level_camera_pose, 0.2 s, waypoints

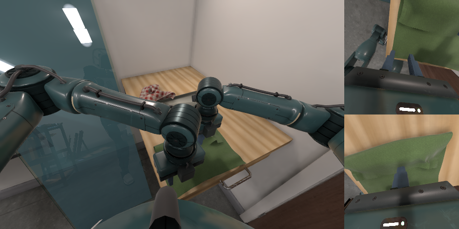R 97 396 295, 1 100 0, 91 -1 41, 0. L 16 381 163, -1 100 0, 92 1 40, 36. Base. Head -2 42. Camera 1250, 0 67 74, 100 0 0
R524599324501600500591499541000 L504595291499600500592501540036 B500500500 E500500

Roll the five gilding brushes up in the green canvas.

hold
